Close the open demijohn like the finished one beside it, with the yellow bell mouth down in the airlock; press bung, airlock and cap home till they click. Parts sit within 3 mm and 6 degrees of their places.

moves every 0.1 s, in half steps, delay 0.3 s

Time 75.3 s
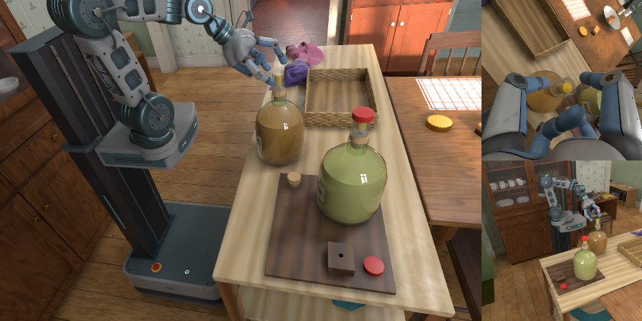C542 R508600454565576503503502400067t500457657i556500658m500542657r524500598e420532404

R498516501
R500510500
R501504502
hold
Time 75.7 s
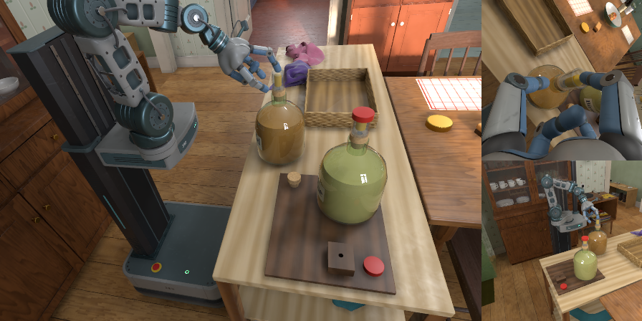C542 R506606454565576502503500400067t500457657i556500658m500542657r524500598e421531405

R502500504
R502498504i499500499
R501494502
R500488500
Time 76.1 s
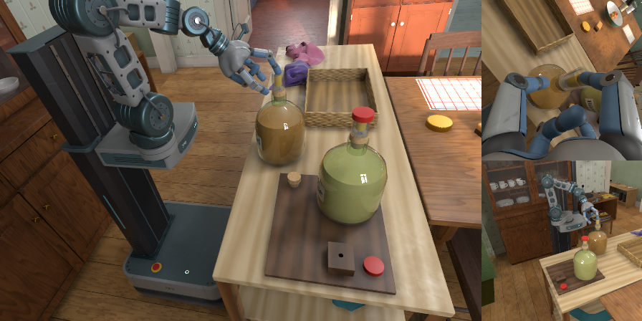C542 R506607455565576502503500400067t500457657i556500658m500542657r524500598e421531405

R498476501
R500468500i501500500
R500476500
hold
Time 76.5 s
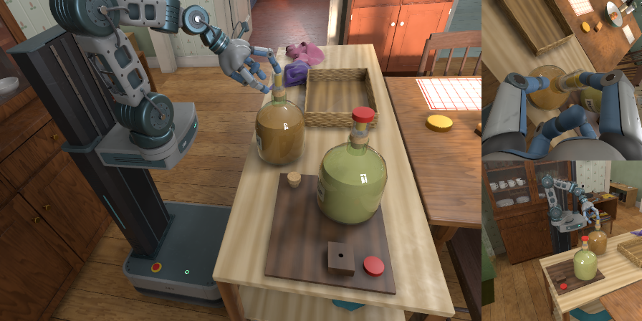C542 R506605455565576502503500400067t500457657i555500657m500542657r524500598e421532405

hold
hold
R503474496499504503500
R503450489500508504500
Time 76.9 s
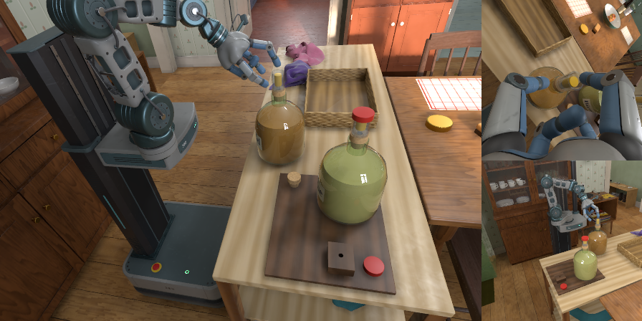C542 R506601455565576502503500400067t500457657i556500657m500542657r524500598e420532404

R510442468504512507500
R519448441505516509500
R527466417503518510500
R529488404502518508500
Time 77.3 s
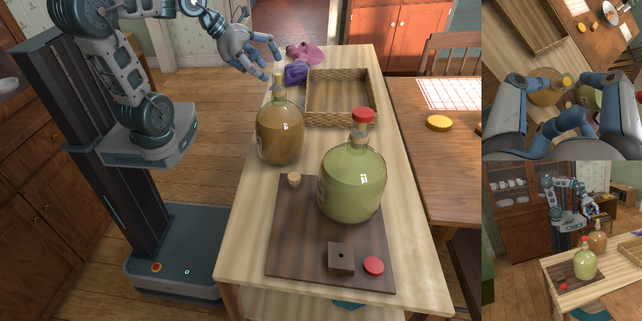C542 R507593452562578500498501400067t500457657i556500657m500542657r524500598e420532403

R531506399501516506500
R532514396503514505500
R533520398503514505500
R533522398503514505500
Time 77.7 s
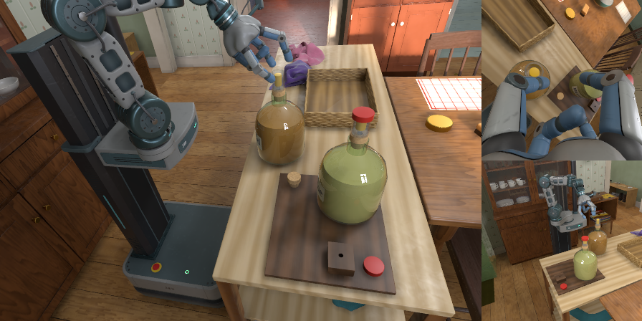C542 R513589432557582494485503401067t500457657i556500657m500542657r524500598e413532406

R534526399503512505500
R532528400503512505500
R533528402500512504500
R536530403500512504500
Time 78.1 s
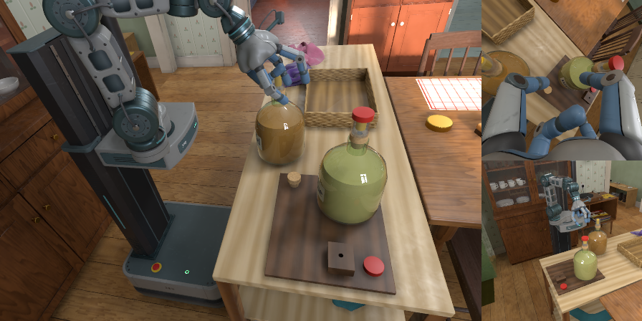C542 R520594410552585490476504403067t500457657i556500657m500543657r524500598e415531411

R536532403502514504500
R536534403503514505500
R539536406501512506500
R541542409500512504500
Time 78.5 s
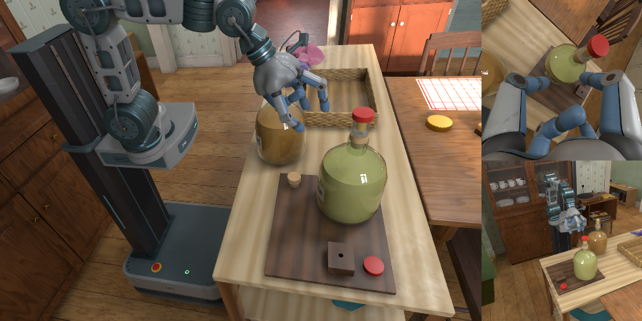C542 R528601389547587487467504406067t500457657i556500657m500543657r524500598e427531410

R543546413502514504500
R544548415502514504500e573536458
R548552419501512506500e575544457
R548558423501512506500
